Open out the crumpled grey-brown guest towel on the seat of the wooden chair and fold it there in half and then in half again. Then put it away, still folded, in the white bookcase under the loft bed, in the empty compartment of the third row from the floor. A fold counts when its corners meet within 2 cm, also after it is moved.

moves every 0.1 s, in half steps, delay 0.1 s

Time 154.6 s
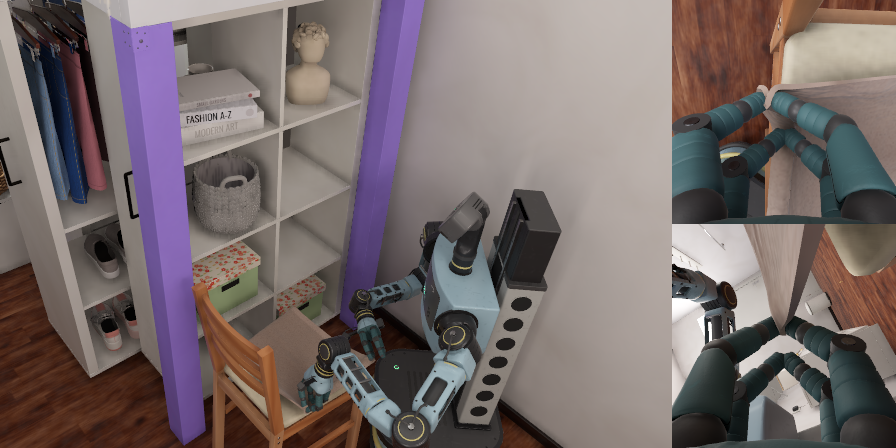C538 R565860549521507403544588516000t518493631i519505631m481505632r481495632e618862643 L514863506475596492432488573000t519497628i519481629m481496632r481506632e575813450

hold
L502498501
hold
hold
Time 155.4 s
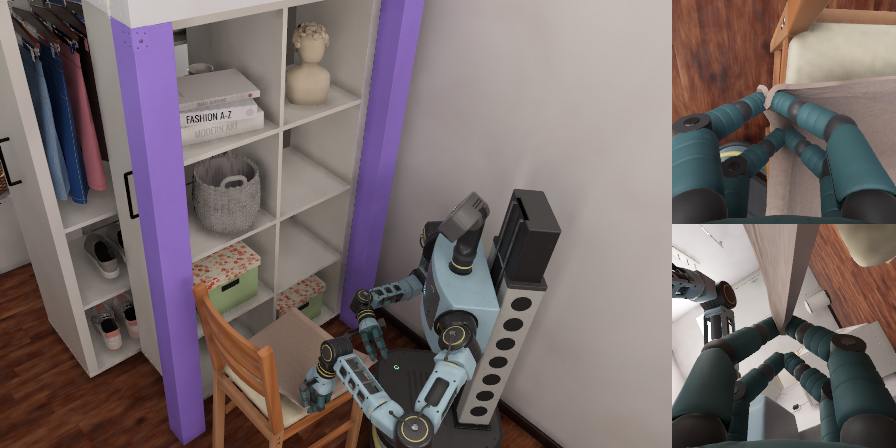C538 R567859547523508403545588518000t518493631i519505631m481505632r481495632e618862643 L516862504474596494432486572000t519497628i519481629m481496632r481506632e577812449

R558436455504480484500 L558444455515502502500
R552424458506480481500 L555432456513502501500
R540414463507482479500 L546422460512502500500
R531406470509484475500e451508461 L539416465510502499500
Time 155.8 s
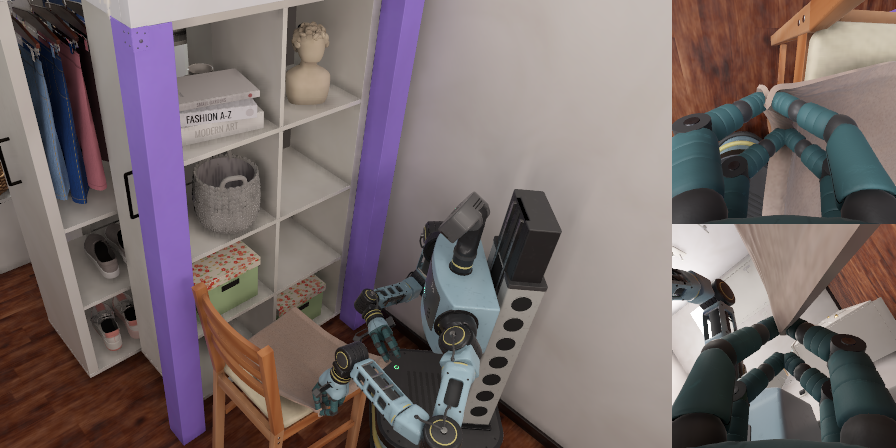C538 R576849540533508406550583525000t518493631i519505631m481505632r481495632e615862641 L525853497473596502433480572000t519497628i519481629m481496632r481506632e590803442

R518402480509486475500 L526412475
R508402491509490475500 L515410486506500497500
R500402500509494475500 L505408496505500499500
R495400504509496475500 L500408500505500499500
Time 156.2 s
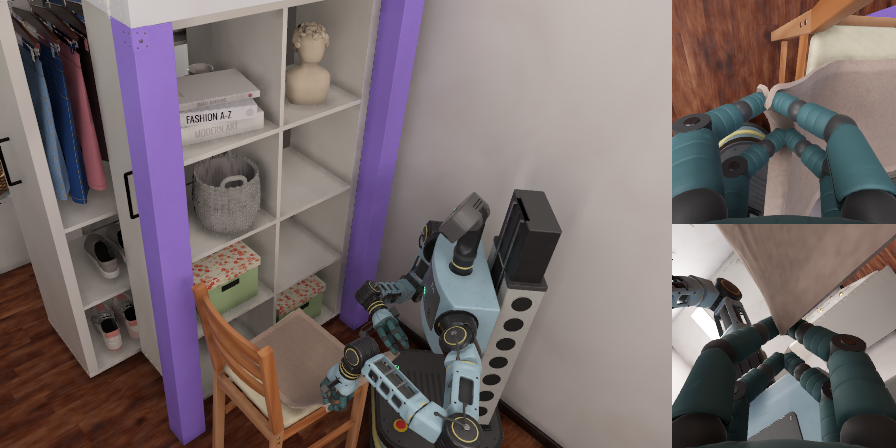C538 R579831537541508409560572534000t519493631i519505631m481505632r481495632e604863634 L529838494474596506433477571000t519497628i519481629m481496632r481506632e598796439

R493400508509498475500e437490466 L500408504505502499500
R492402507511498476500e436488463 L498410503
R493416508510500478500 L498422503
R496434507507498483500 L498438503503500499500
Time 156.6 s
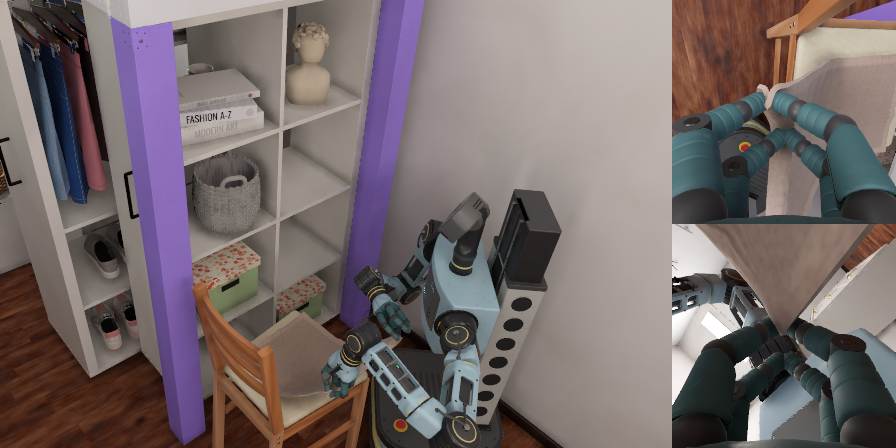C538 R577818538543508410568563538000t519494631i519505631m481505632r481495632e596862630 L528825494474596509434476571000t519497628i519481629m481496632r481506632e596796440

R497458505504500489500 L500460504
hold
hold
R502496501
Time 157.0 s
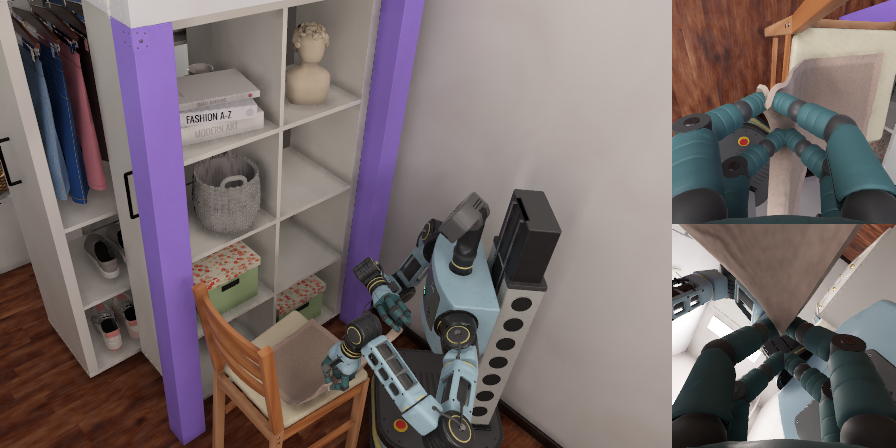C538 R577811538544508411571558540000t519494631i519505631m481505632r481495632e590860627 L528819494475596510434475571000t519497628i519481629m481496632r481506632e593796440

hold
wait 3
R492502509501504494500 L496500507
R480506519502512488500 L490504513501500498500
R466510531505520480500 L480508523
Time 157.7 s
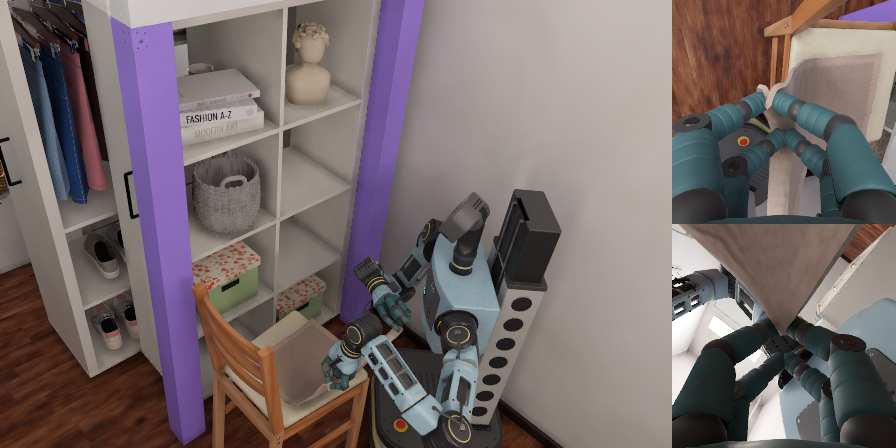C538 R576811538544508410572557540000t519494631i519505631m481505632r481495632e590860627 L528819494475596510434475571000t519497628i519481629m481496632r481506632e592796440

R454514540507528472500 L471510530504500498500
R447516548507532467500 L467512537
R443516551507534463500e544508532 L466514538505498499500
R442518552507534463500 L466514538505498499500
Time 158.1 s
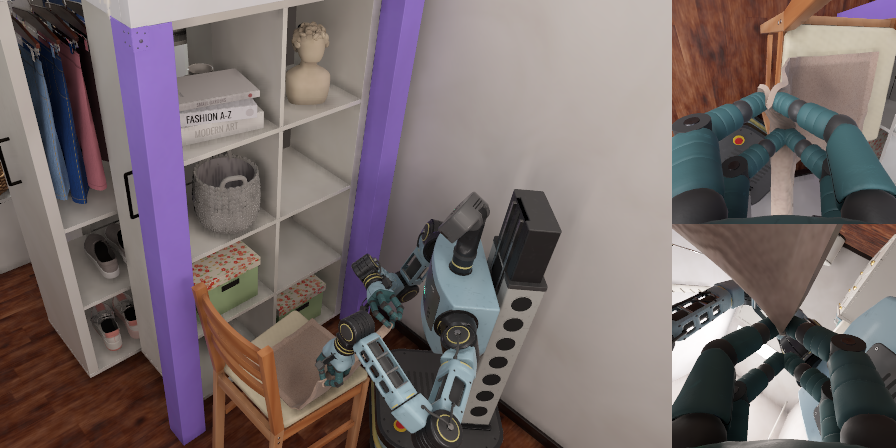C538 R569813544532505405584545531000t519494631i519505631m481505632r481495632e595861632 L524820498476596511433475570000t519497628i519481629m481496632r481506632e586798443

R442518550507534463500 L465514537505498499500
R442518550509534464500 L464514539
R442516550509534464500 L464514539504500498500e456510525
R443518551505536464500 L464516539e458508525
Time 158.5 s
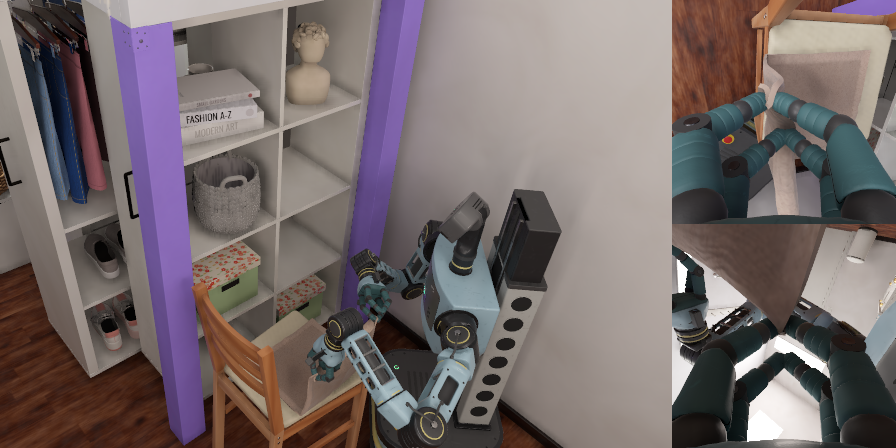C538 R559816552515505401595525516000t519494631i519505631m481505632r481495632e601862637 L518823504477596514432474569000t519497628i519481629m481496631r481506632e578801446

R446522550502536464500 L463520541503498499500
R451530550499538465500 L460524542
R453532549495538465500 L456528544
R456536549492538466500e570500499 L455530543500500500500
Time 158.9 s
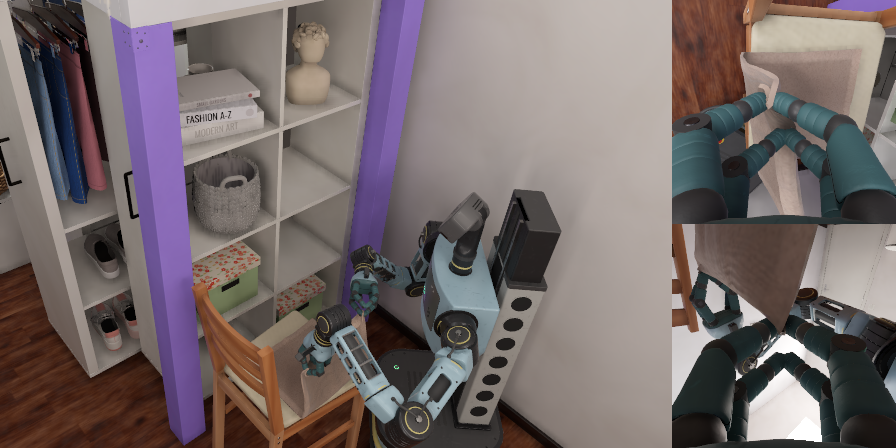C538 R550819560496506400600505497000t519494631i519505631m481505632r481495632e606863641 L512826511479597515431474568000t519497628i519481629m481496631r481506632e571802451

R456538549491538467500e567498492 L454532545
R457538547491538467500e562498489 L455532543
R455538546492538466500e554496490 L455532543
R457536547492538466500e548496488 L455532543
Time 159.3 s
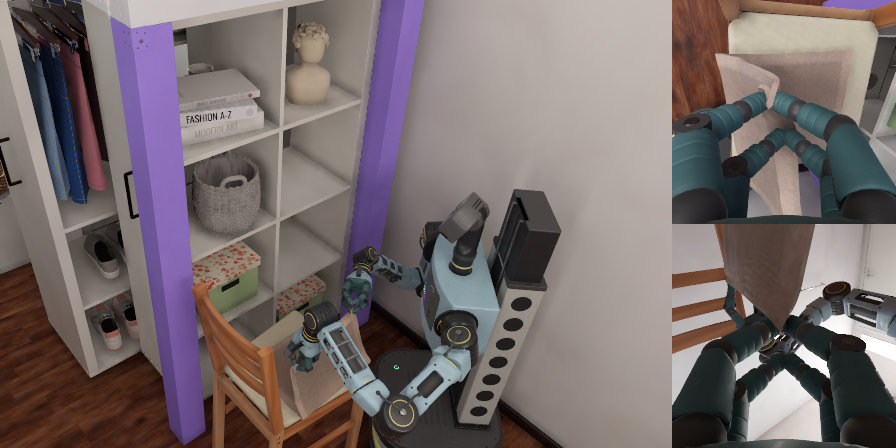C538 R541826568474504403595484474000t519494631i519505632m481505632r481495632e619863640 L503832519479597515431475568000t519497628i519481629m481496631r481506632e562805458

R457538547491538467500 L455532543499500502500
R460542546490540469500 L457536542
R462546543487540470500 L459540539
R467552541484540472500 L463546536500500500500
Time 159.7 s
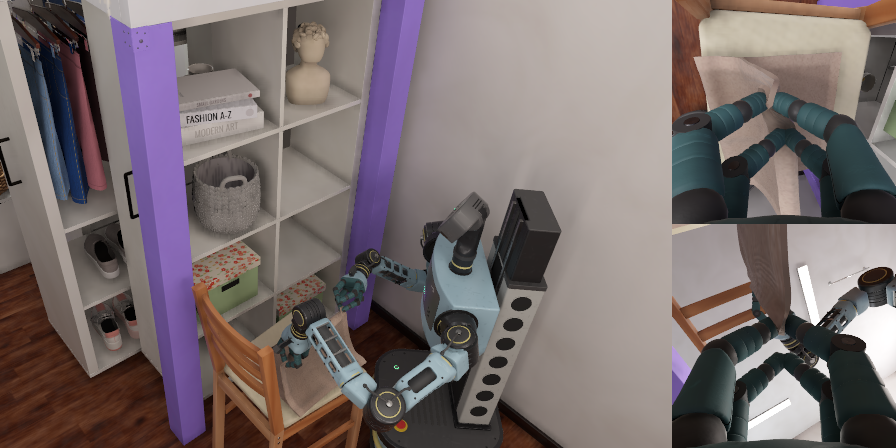C538 R534831575458505410585467458000t519494631i519505632m481505632r481495632e625862638 L497837525480597515431475568000t519497628i519481629m481496631r481506632e558807464

R468556539482540476500 L464550535
R471560539481542477500 L465552533
R472562537481542477500 L466552531
R472562537481542477500 L466552531
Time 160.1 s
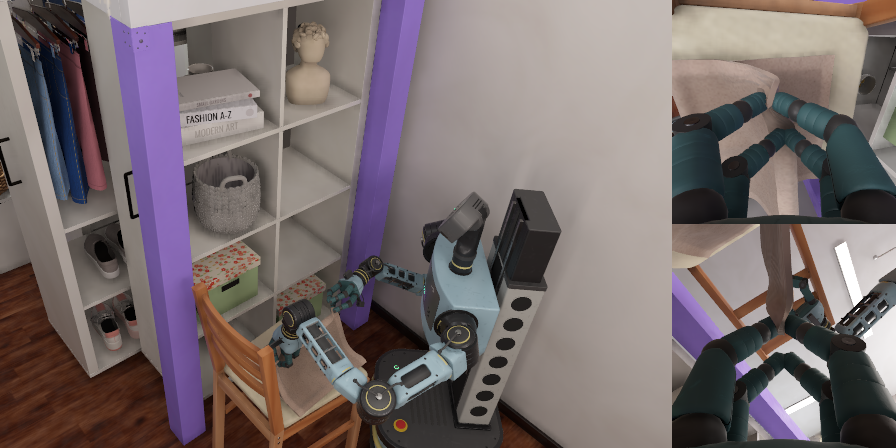C538 R528840581440504420569452446000t519494631i519505632m481505632r481495632e634861632 L491845531480597515431475568000t519497628i519481629m481496632r481506632e554809470

R472560537479542476500 L466554531
R472560537479542476500 L466554531
R473560535480540479500 L467552529
R478558531480534482500 L471550527
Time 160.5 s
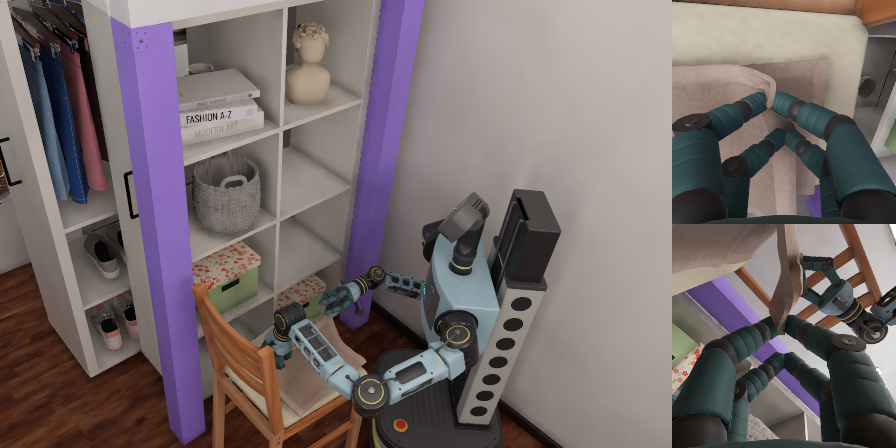C538 R523850588424504436548437439000t519494631i519505632m481505632r481495632e641858623 L485854536480597515431475568000t519497628i519481629m481496632r481506632e551812476

R480554528481528485500 L474548525
R482550524483522486500 L478546522
R485548522484520488500 L481546521
R486548520485518489500 L481544517
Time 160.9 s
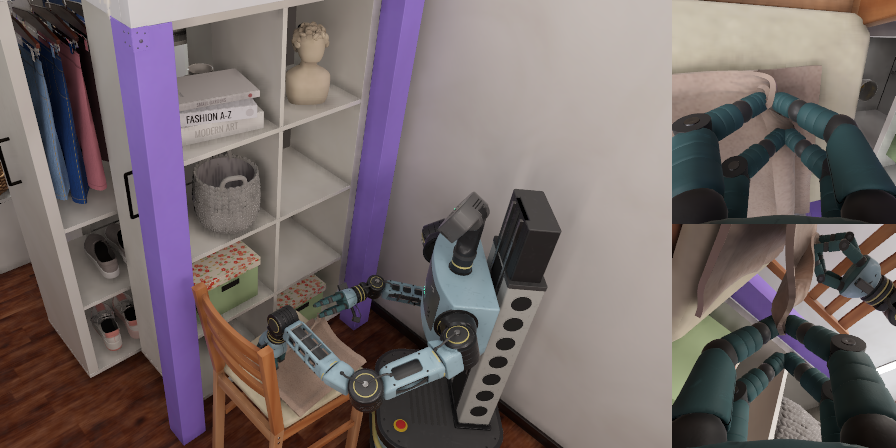C538 R519859592414506449531427439000t519495631i519506632m481505632r481495632e642857616 L480862540480597515431475568000t519497628i519481629m481496632r481506632e549815482

R486546520484516491500e495500493 L481542517
R487540518486514492500e494504506 L485536514
R489532515490510494500e496504516 L489530512
R495520509e498504512 L493518508
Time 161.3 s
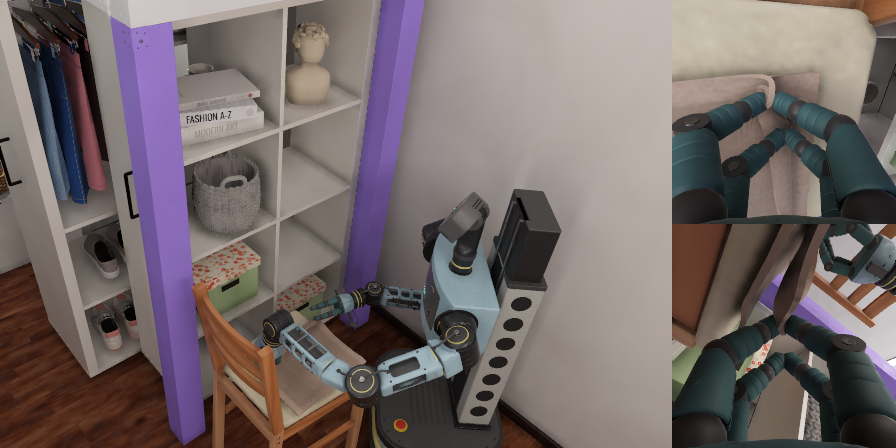C538 R516867596410506457521420444000t520495631i519506632m481505632r481495632e642857615 L477870543480597515431475568000t519497628i519481629m481496631r481506632e548817488

R498510503497504498500e499502506 L498510503499500502500
R501504503 L499506502
hold
hold
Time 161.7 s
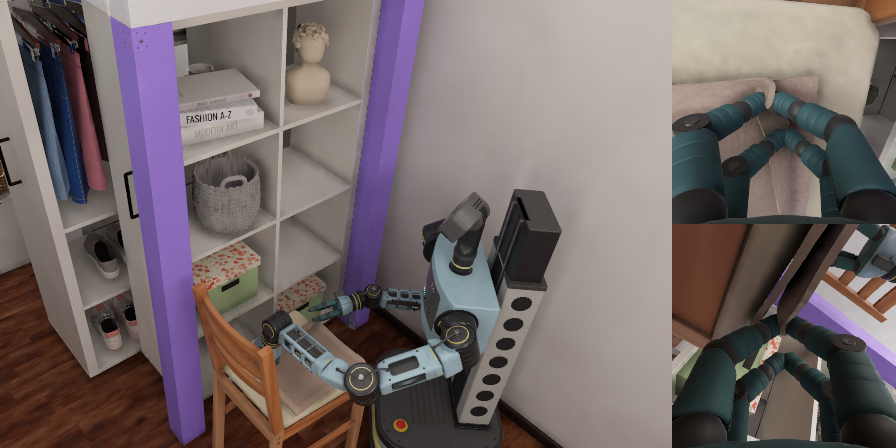C538 R515869597409506459519419445000t520495631i519506632m481505632r481495632e641858616 L476871544480597515431475568000t519497628i519481628m481497631r481506632e548817489

hold
R498500503
R495500504
R493500508
R493500508
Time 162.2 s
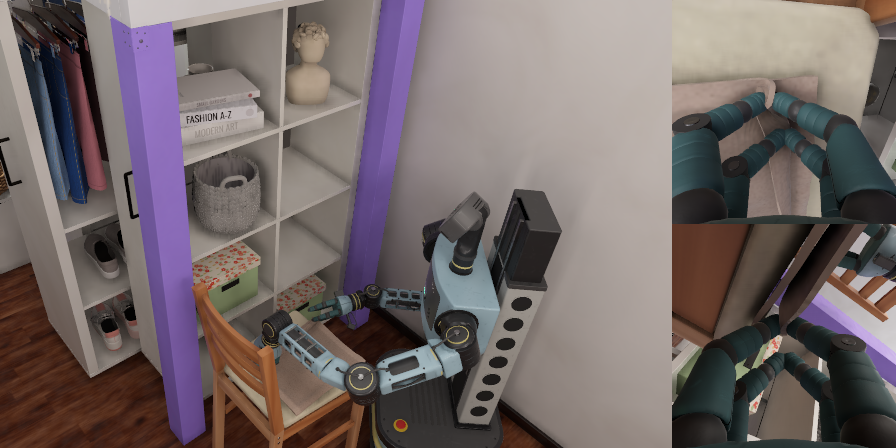C538 R515869597409506459519418445000t520495631i519506632m481505632r481495632e641858616 L476871544479597514431475568000t519497628i519481628m481497631r481506632e548817489

hold
R497500505
hold
hold
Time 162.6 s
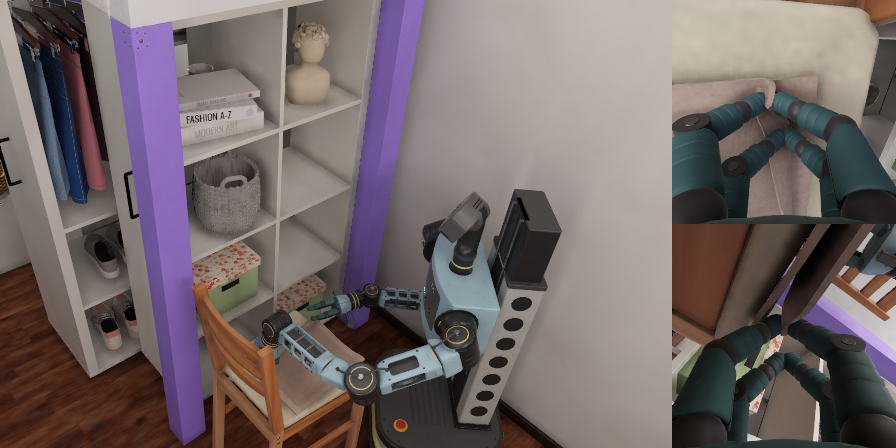C538 R514869598409506459519418445000t520495631i519506632m481505632r481495632e640858617 L476871544479597514431475568000t519497628i519481628m481497631r481506632e548817489

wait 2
Rt499520488i500468478m500469478r500531478 L500502500t500487491i500525489m500531477r500468477
R502498501t499505496i500487491m500488491r500512491 L499500502t500503498i500513496m500512490r500487490
R502496501t499487500i500511499m500512499r500488499 L499498502t500521503i500499502m500487499r500510499
R503494502t499481501i500520500m500520500r500480500 L498496503t500523503i500493503m500478500r500519500
R502494504t499479501i500521500 L498494503t499526503i500489504m500476501r500518501
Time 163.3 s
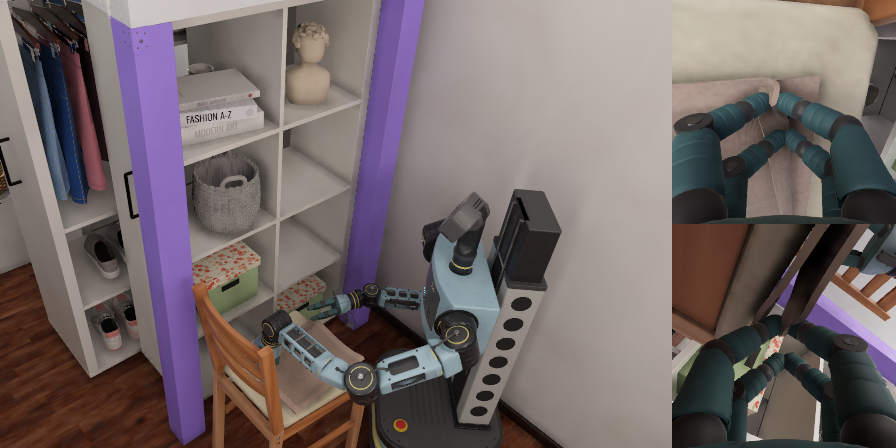C538 R514869598409506459519418445004t519489630i519509631m481508630r481492630e640858617 L476871544480597514431475568008t519508629i519484629m481494629r481509630e548817489

R502494504t500484500i500515500 L498492503t500514501i500488503m500477501
R504494505t500487500i500506500 L498492503t500506500i500490502m500481500
R507494504t500489501 L495488504m500485500
R516490509i500499500 L494478506t500499500m500489500
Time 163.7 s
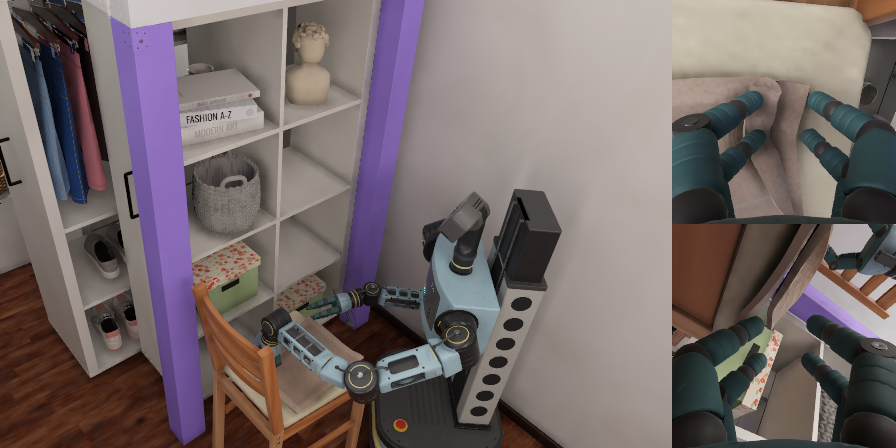C538 R515868599409506459519418445036t518474630i519526631m481524632r481476632e641858617 L475869545479597514431475568037t519527631i519473632m481472630r481525631e547816490

R527486513 L493466508i500497500
R535482515502498501500t500499501 L494456510m500497501
R538480517506496501500t500505500 L500452512500496500500i500503499m500505501
R530478512518486505500t500506500 L518452513503488499500i500504499m500509501
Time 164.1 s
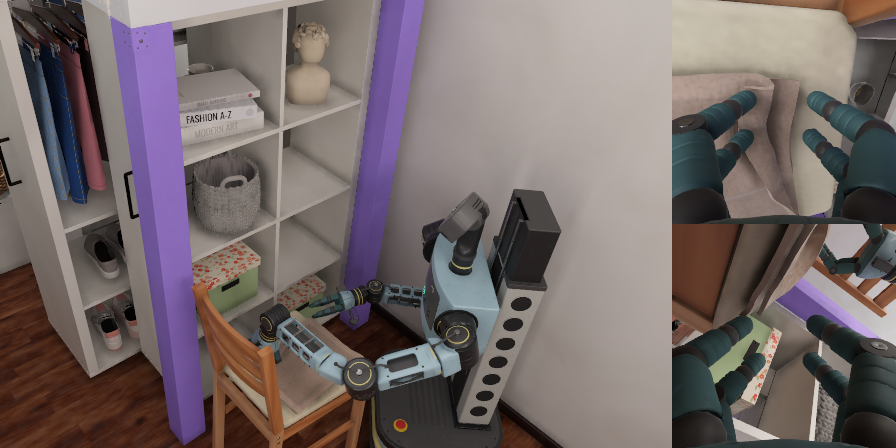C538 R519866601409507459519419445042t518468631i519526631m481525632r481475632e645856619 L474864546479597514431475568039t519526631i519470632m481465630r481525631e546814491

R518478508533476507500t500506500 L539456513503478499500i500504499
R506476501547464511500t500503500 L559462513504470498500m500506500
R500474500557458514500 L573464514504464498500i500502500
R497474498563454515500 L582466514505460496500
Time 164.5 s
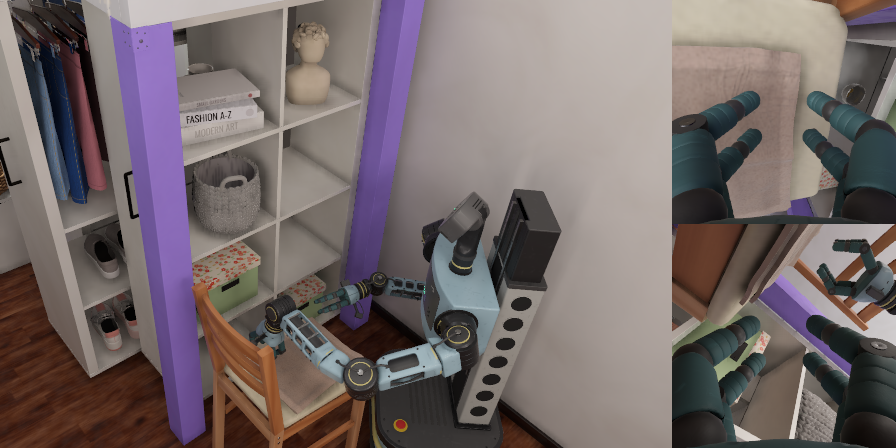C538 R521862602415512448530431434035t518474631i519526631m481525632r481475632e644857629 L480858548478597513423474559036t519526631i519474631m481473631r481525631e547813487

R495474497564452516500 L587466513505458496500
R493474496564452516500 L588466511505458496500
R493474496564452516500 L587466513506458497500
R493474496565452514500 L587466513505458496500
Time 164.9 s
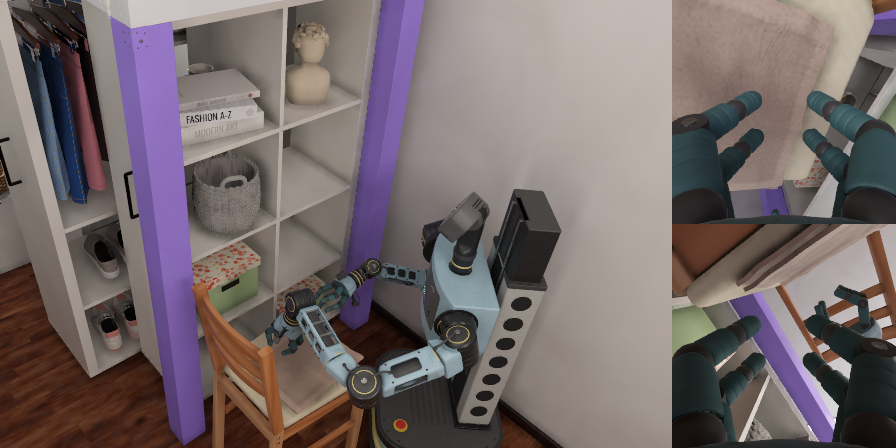C538 R521859601427524435551456426035t518474631i519526631m481525632r481475632e636858641 L492853550477597511413474542035t519526631i519475631m481474631r481525631e549814483

R494474494565450514500 L587468513505458496500
R492476493564450516500 L587472513504458498500
R493482492563450518500 L584480514503458499500
R496492491562450521500 L582494514501456503500e499502502
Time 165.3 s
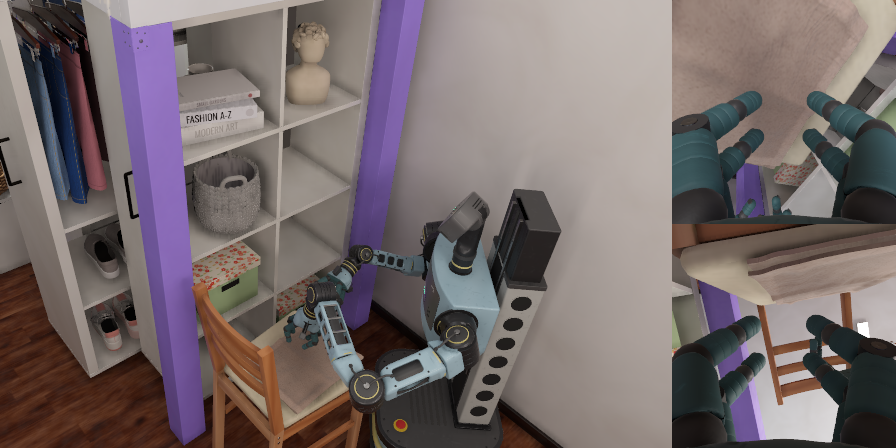C538 R520855600443543430573487433035t518474631i519526631m481525632r481475632e621856656 L505848552475597508406474520035t519526631i519475631m481474631r481525631e550814480

R498500487560448525500 L579512515499454506500e494488506
R499508486556446527500 L577524514496452507500e490476506
R500512484555446529500 L575532513495452509500e486470517
R501514482553444528500 L575534513495452509500e482464524
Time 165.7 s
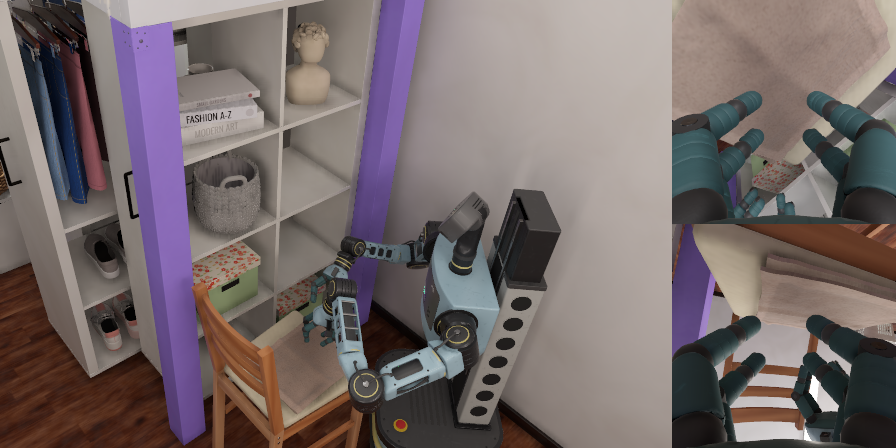C538 R520855598456560433589517457035t518474631i519526631m481525632r481475632e608851665 L518848554471596501404471496035t519526631i519475631m481474631r481525631e549813481

R501516482555444529500 L575536513494452510500e478460538
R500516479555444529500 L574536512494452510500e477460544
R500514479555446529500 L573536514494452510500e476464553
R502514480555446529500 L573536514494450510500e477466561
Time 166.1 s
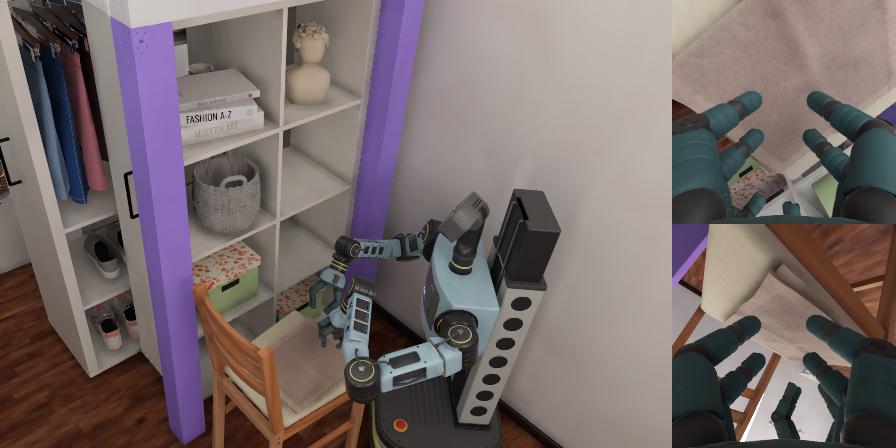C538 R520858595466573441592539494035t518474631i519526631m481525632r481475632e597847668 L530854556467594490410465473035t519526631i519475631m481474631r481525631e546807486

R502514480553446528500 L573536514494450510500e479466569
R502516480553446528500 L574534512494450510500e483468578
R502514480553446528500 L571534513494452510500e487468580
R503512483546454524500 L561530510495460509500e492470574
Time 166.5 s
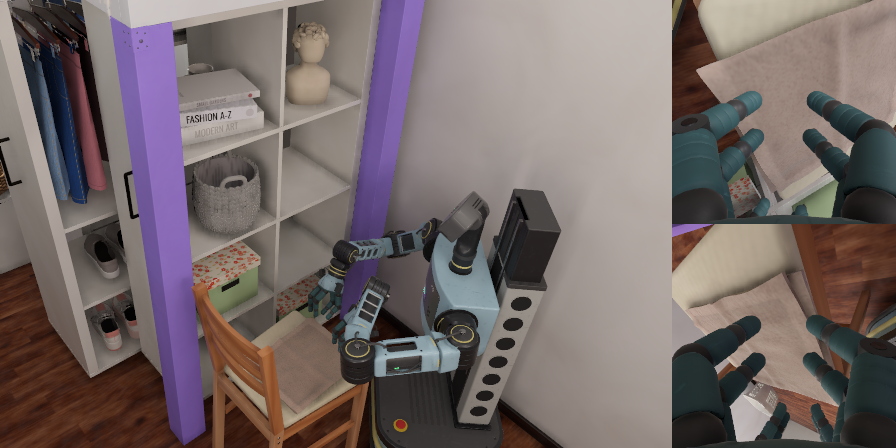C538 R520861592469584455580548534035t518474631i519526631m481525632r481475632e587843667 L541860558465591478423459451035t519526631i519475631m481474631r481525631e543802497

R502508485536464518500 L546522508496468507500e496472560
R501506489523478513500 L529514505498480503500e497478537
R501502494510488506500
L507502500
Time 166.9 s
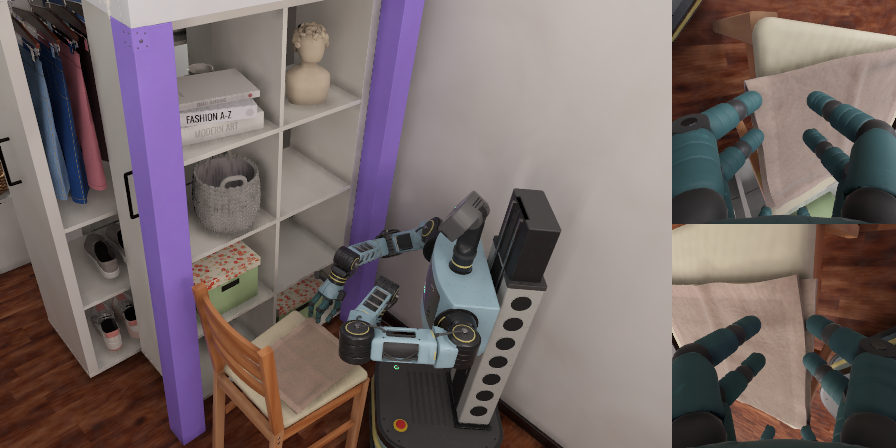C538 R520863590468589467564546561035t518474631i519526631m481525632r481475632e581841665 L550864560466589469436454438035t519526631i519475631m481474631r481525631e542797508

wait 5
R501500498
L501500498
hold
hold
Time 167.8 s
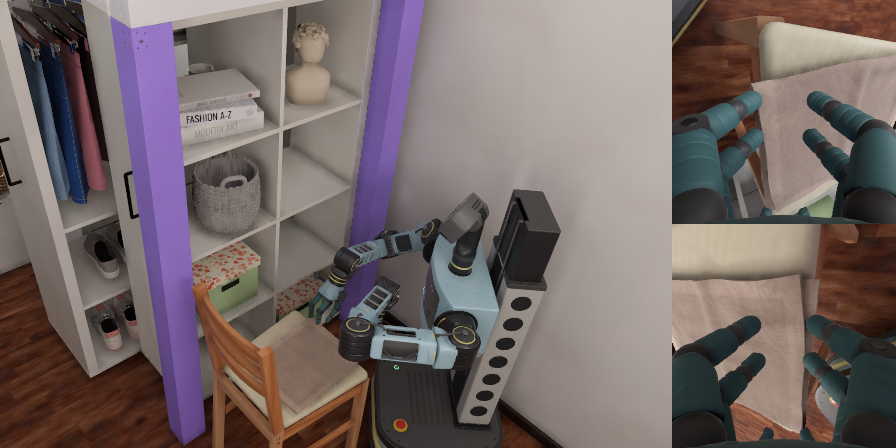C538 R520863590468589468563546563035t518474631i519526631m481525632r481475632e580842664 L550864560467589468437454437035t519526631i519475631m481474631r481525631e542797508

R496516502502498501500 L498506503500498500500
R491532508 L494512510502496501500
R488548514500496500500 L491520516
R485554514500496500500 L491524516500496500500
R490550510 L494524510500496500500
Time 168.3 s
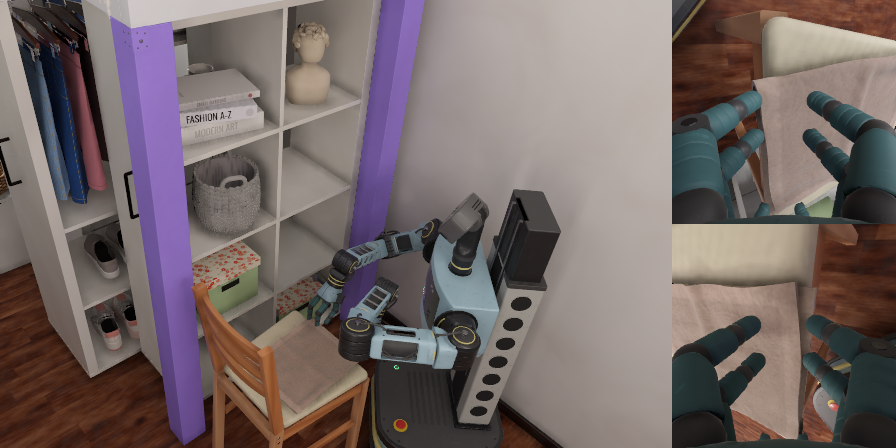C538 R519868591468589468562546564035t518474631i519526631m481525632r481475632e582843665 L549866561467589468438454436035t519526631i519475631m481474631r481525631e542798510

R497540505 L495522504
R505524507 L497520501
R511512509 L498520499
R513500510 L499520497
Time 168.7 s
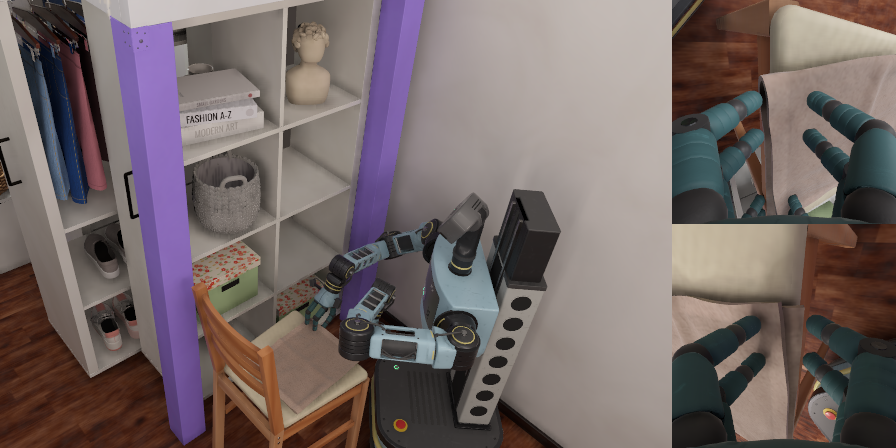C538 R518875592468589467561546565035t518474631i519526631m481525632r481475632e584843666 L548870562468589467439454435035t519526631i519475631m481474631r481525631e542800511

R509494508 L499518497
R503492499t500501500r500501499 L496516495
R494490490 L494512494
R490492485 L493508492
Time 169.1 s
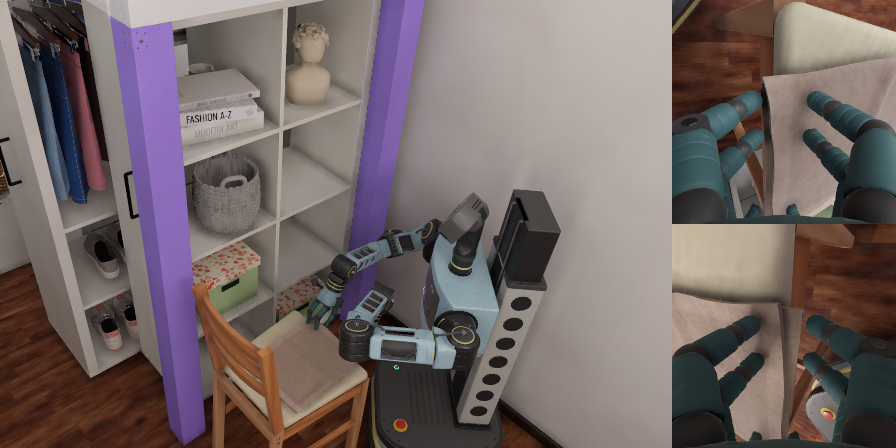C538 R519874593468589467561546565035t518474631i519526631m481525632r481474631e585843667 L548873562468589467439454435035t519526631i519475631m481474631r481525631e542801511

R488494481 L493506492
hold
hold
hold
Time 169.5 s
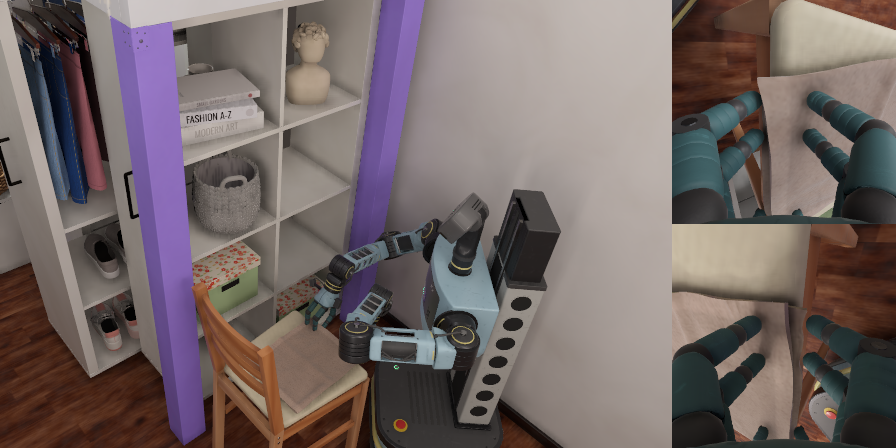C538 R517874591469589467561545565035t518475631i519526631m481525632r481475631e583844665 L547874561468589467439454435035t519526631i519475631m481474631r481525631e542801510

hold
R505502503491500508500
R509506508484500516500
R509510508484500516500
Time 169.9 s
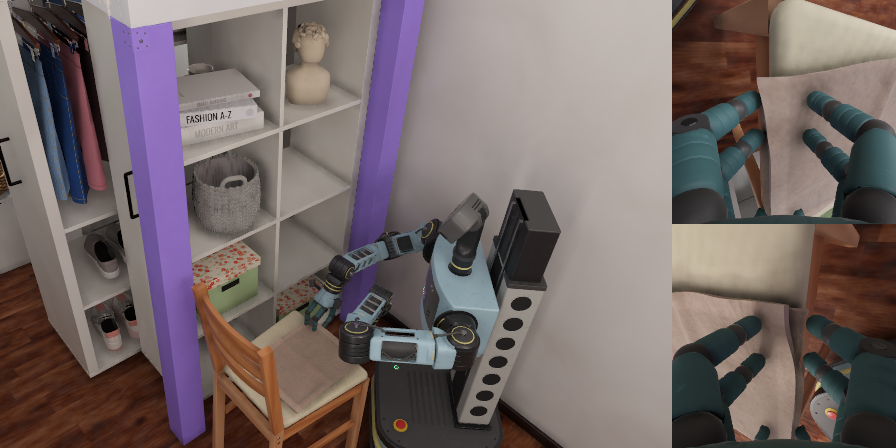C538 R517874591468588466561547564035t518475631i519526631m481525632r481475631e583844665 L547874561468589467439454435035t519526631i519475631m481474631r481525631e542801510

R506514506489500512500
R502514501
R500514500
R503510502
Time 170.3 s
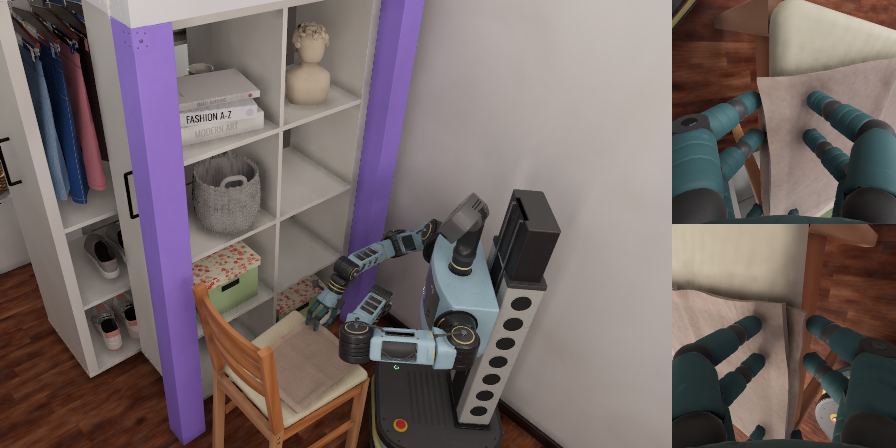C538 R518875592461583460557556561035t518474631i519526631m481525632r481475631e590844669 L547874561468589467439454435035t519526631i519475631m481474631r481525631e542801510

R507508504 L501500498
R509506508
R511506509
R513504510t500503499r500502500
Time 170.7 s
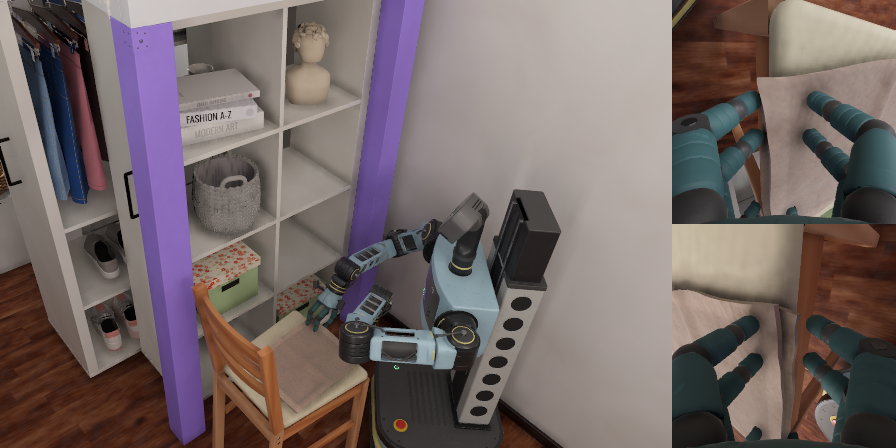C538 R518876592461583459556556560037t518472632i519526631m481525632r481473631e591843670 L547874561468589467439454435034t519526631i519475631m481474631r481525631e542801510

R513504510r500503501
R509504508t501504499r500504501
Rt501504499r500505500
Rt501505499r500506499
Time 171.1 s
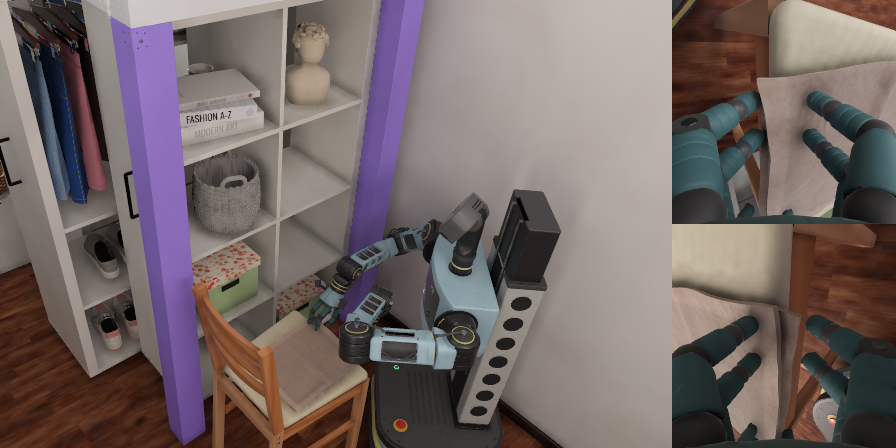C538 R520876594460582459556557560037t519472631i519526631m481525632r481471632e593842672 L547874561468589467439454435035t519526631i519475631m481474631r481525631e542801510

Rt500505499r500507499
Rr500508499
Rr500508499
Rt500505499r500508498
R503500502
R505494503501498498500r500508498
R504486505499496495500t499504500
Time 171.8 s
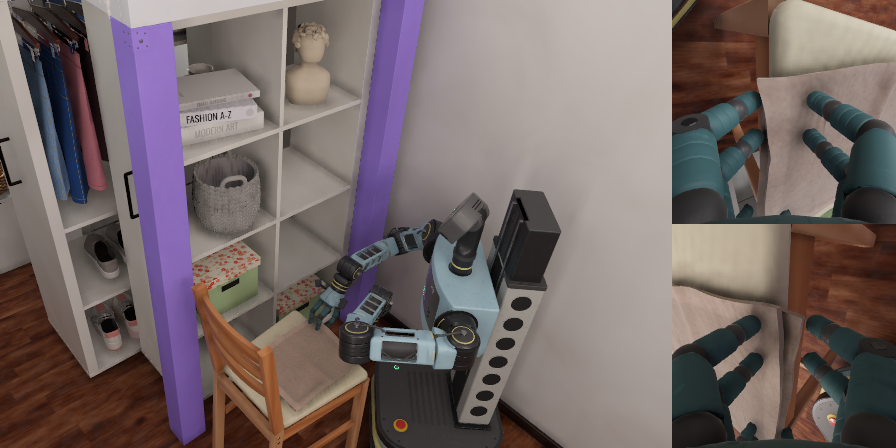C538 R520876594461582459556557560035t519475631i519526631m481525632r481474631e593842672 L547874561468589467439454435035t519526631i519475631m481474631r481525631e542801510

R504478505493492492500
R500472504487486483500
R497470505481480477500t500499501r500499500
R493468505477478475500t500497501r500496501
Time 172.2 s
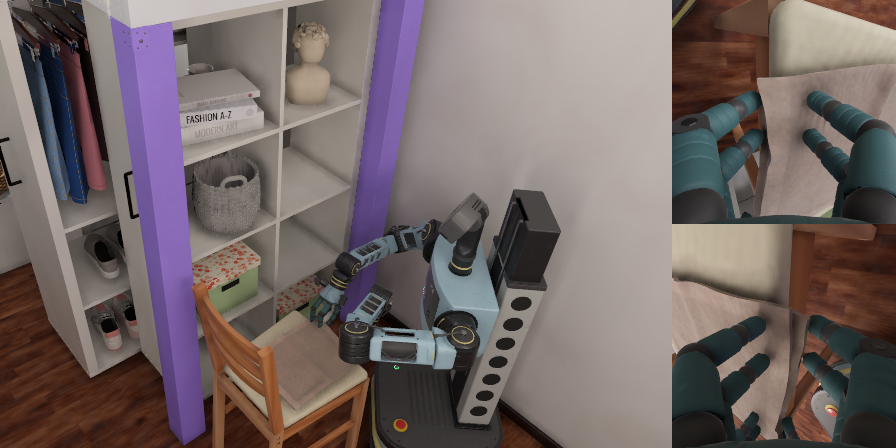C538 R521874595466583455556556561031t518478631i519526631m481525632r481480630e592841673 L547874561468589467439454435035t519526631i519475631m481474631r481525631e542801510

R492468502477478475500r500495501
R487476495482482483500t500497500
R485486487488488489500
R487500486
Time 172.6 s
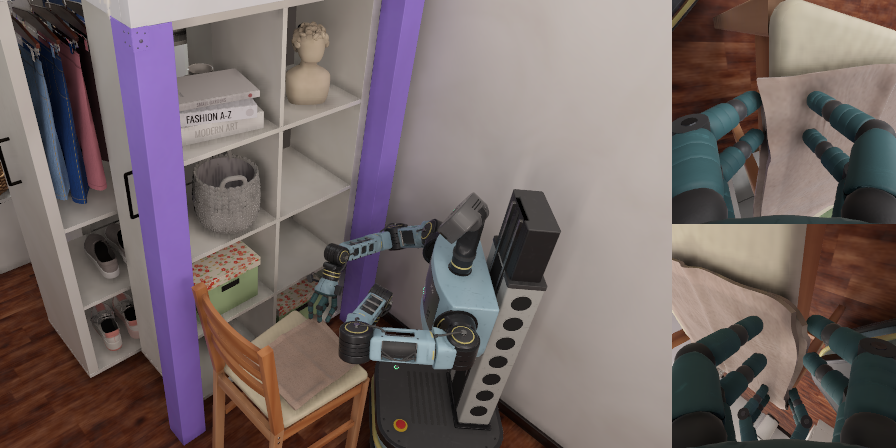C538 R520869595482580443557556560034t518475631i519526631m481525632r481476631e588839673 L547874561468589467439454435035t519526631i519475631m481474631r481525631e542801510

R491510488
R497520494
R498522496
R498518496
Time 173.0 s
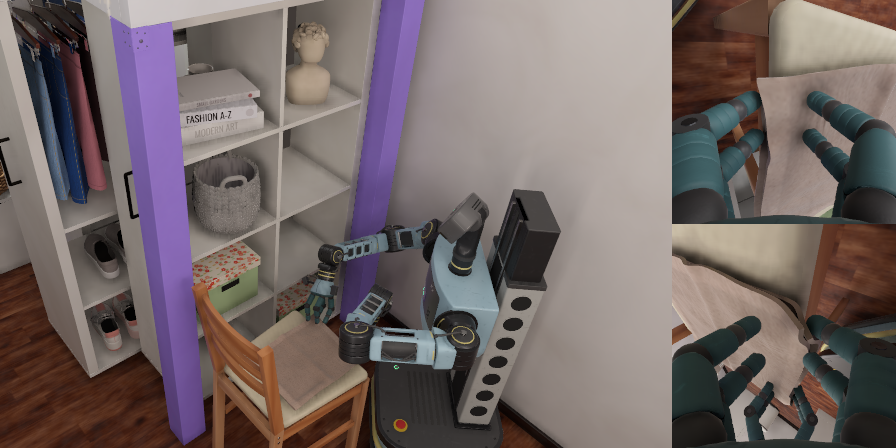C538 R518871593486579440557556561035t518474631i519526631m481525632r481475631e586840671 L547874561468589467439454435035t519526631i519475631m481474631r481525631e542801510

R496512495
hold
hold
hold
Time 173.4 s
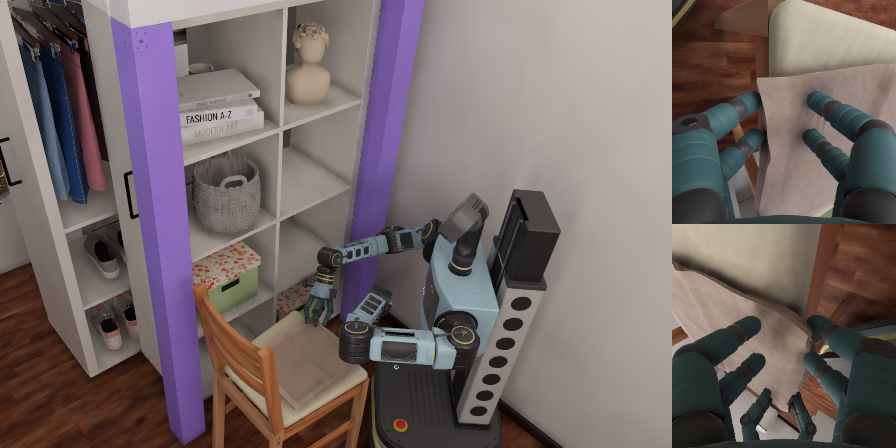C538 R517873593486579440557556561035t518474631i519526631m481525632r481475631e586841670 L547874561468589467439454435035t519526631i519475631m481474631r481525631e542801510

R501500498
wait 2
Rt500505500i500495500m500494500r500505500 Lt500495500i500505500m500505500r500494500
hold
Rt500505500i500495500m500494500 Lt500495500i500505500
Rt500505500i500495500m500494500r500505500 Lt500495500i500505500m500505500r500494500
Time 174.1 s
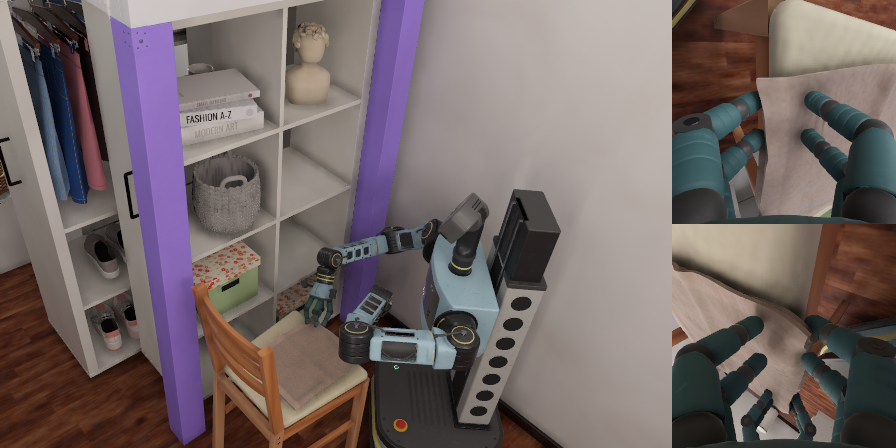C538 R517873593486579440557556561029t518477631i519523631m481522632r481478631e586841670 L547874561468589467439454435029t519523631i519478631m481477631r481522632e542801510

Rt500505500i500495500m500494499r500505500 Lt500495500i500505500m500505500r500494499
Rt500505500i500495500m500494499r500505500 Lt500494500i500505500r500494499
Rt500505500i500495500m500494500r500505500 Lt500494500i500505500m500505500r500493499
Rt500506500i500495500m500495500r500505500 Lt500494500i500505500m500505500
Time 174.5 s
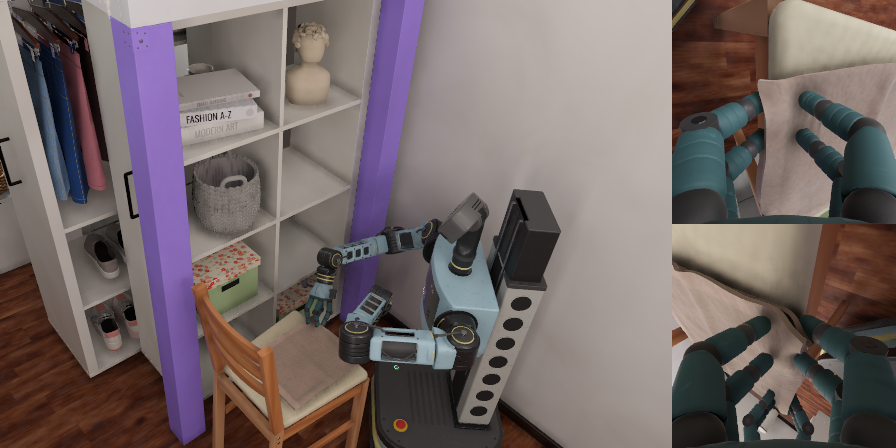C538 R517873593486579440557556561018t518483631i519518631m481516631r481483631e586841670 L547874561468589467439454435020t519519632i519482631m481481631r481518631e542801510

Rt500506500i500499500m500495500r500505500 Lt500493499i500506500m500505500r500494500
Rt500506499m500494499r500505500 Lt500498499i500507500m500506500r500494500
Rt500507499r500505500 Li500507499m500507499r500494499
Rt500507499m500494500r500505500 Li500503499m500508499r500492499
